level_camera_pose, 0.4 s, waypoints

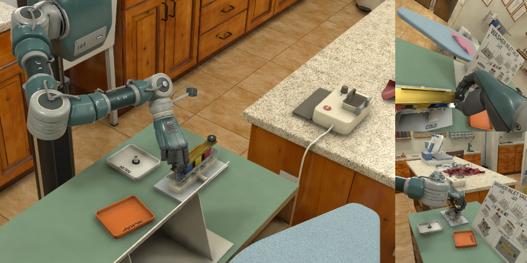R 1 1088 1312, 4 100 -7, 43 -8 -90, 17, tips 16 31 124, 24 63 125, 6 64 125, -10 40 63, -21 39 57. Base. Camera 2045, 3 59 80, 100 -5 0
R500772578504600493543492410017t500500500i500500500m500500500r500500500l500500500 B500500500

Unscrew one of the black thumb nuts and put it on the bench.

R500772578504600493568492428002t502522492i498491497m500488495r500500495l500501497
